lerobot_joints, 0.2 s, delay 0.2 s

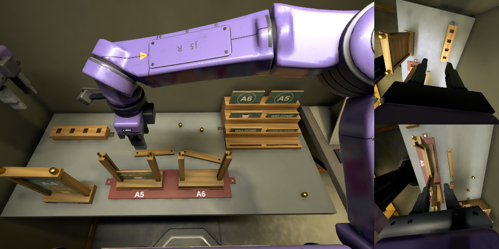R joints 128 -1 75 93 101 89 -33, 365 111 261, 1 1 -100, 100 1 1, 36. L joints 136 73 59 96 -31 -128 -24, 471 429 301, 0 0 -100, 100 0 0, 46. Torso joints 730. Head -1 54. Camera 122 0 656, 58 -1 -81, -2 -100 0
{"right_j1.pos": 127.5, "right_j2.pos": -0.6, "right_j3.pos": 74.5, "right_j4.pos": 93.2, "right_j5.pos": 101.4, "right_j6.pos": 89.4, "right_j7.pos": -33.1, "right_grip.pos": 38, "left_j1.pos": 135.7, "left_j2.pos": 73.2, "left_j3.pos": 59.5, "left_j4.pos": 95.9, "left_j5.pos": -30.8, "left_j6.pos": -127.9, "left_j7.pos": -23.8, "left_grip.pos": 49, "t1.pos": 729.9, "pan.pos": -0.9, "tilt.pos": 54.5}

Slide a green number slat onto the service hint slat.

{"right_j1.pos": 129.5, "right_j2.pos": 18.1, "right_j3.pos": 67.5, "right_j4.pos": 104.3, "right_j5.pos": 97.7, "right_j6.pos": 89.2, "right_j7.pos": -42.0, "right_grip.pos": 38, "left_j1.pos": 135.7, "left_j2.pos": 73.3, "left_j3.pos": 59.5, "left_j4.pos": 95.9, "left_j5.pos": -30.8, "left_j6.pos": -127.9, "left_j7.pos": -23.8, "left_grip.pos": 49, "t1.pos": 729.9, "pan.pos": -0.9, "tilt.pos": 54.5}
